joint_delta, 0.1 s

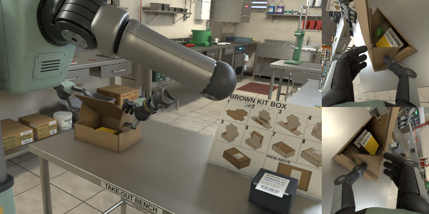R joints 50 58 -81 110 -25 7 76, 485 -63 139, 20 81 -54, 53 38 76, 39, tips 0 -29 145, 23 28 147, 0 27 147, -23 27 146. L joints 58 72 -90 110 -21 19 75, 481 175 147, 23 -80 -55, -54 36 -76, 40, tips 0 29 145, 23 -27 146, 0 -28 147, -23 -28 147. Torso joints 816. Base. Camera -449 -743 546, 83 47 -30, 50 -86 5

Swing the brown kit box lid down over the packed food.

R499500500500501500499499t500501500i500495499m500500500r500500500 L522537519531463498546521t500513500i500488500m500489500r500489500 B500500500
